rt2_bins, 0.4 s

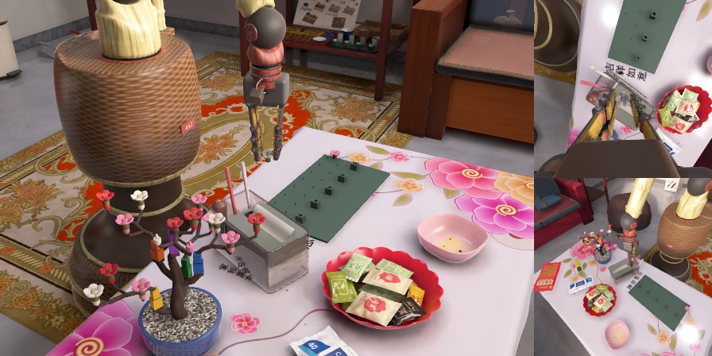R 529 -135 258, 0 2 -100, 95 30 0, 27. Base. Camera 1082 -1112 855, -42 75 -51, 87 49 -1

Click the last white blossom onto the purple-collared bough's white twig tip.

0 134 55 154 128 128 128 209 128 128 128
